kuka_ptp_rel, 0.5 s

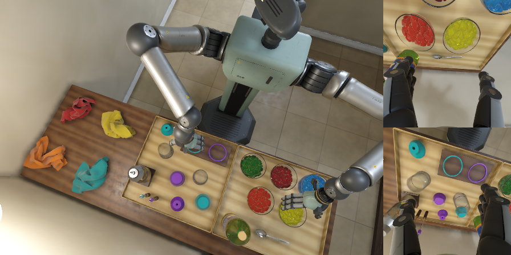R joints 137 30 -131 113 -61 32 57, 493 -177 283, -1 1 -100, -33 94 2, 126, tips 0 -75 145, 23 74 147, 0 74 147, -23 74 147. L joints 127 66 -124 110 -67 -3 41, 582 392 251, 42 0 -91, 0 100 0, 126, tips 0 76 145, 23 -74 147, 0 -74 147, -23 -74 147. Torso joints 809. Base. Camera 652 -85 1232, -25 -10 -96, -36 93 -1

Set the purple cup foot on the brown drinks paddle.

R: PTP_REL {A1 -8.96, A2 -1.03, A3 3.19, A4 -8.30, A5 -3.46, A6 -4.05, A7 -7.89}
R: GRIP(119.7)
R: SET_thumb({thumb_x 0.0, thumb_y 6.9, thumb_z 0.0})
R: SET_index({index_x 0.0, index_y -7.0, index_z 0.0})
R: SET_middle({middle_x 0.0, middle_y -7.0, middle_z 0.0})
R: SET_ring({ring_x 0.0, ring_y -7.0, ring_z 0.0})
L: PTP_REL {A1 -0.30, A2 -0.16, A3 -0.09, A4 -0.24, A5 0.30, A6 -0.06, A7 -0.08}
SET_torso({t1 1.4})
